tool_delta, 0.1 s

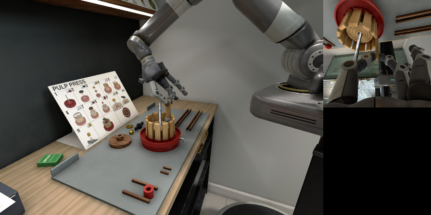R 22 242 737, 44 85 -31, 63 -4 78, 3, tips 0 -15 175, 30 95 177, 0 11 178, -30 96 176. Base. Camera 429, -1 35 94, 100 2 0

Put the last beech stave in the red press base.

R513498522500500500497t500512495i500500500m500479490r500500500 B500500500
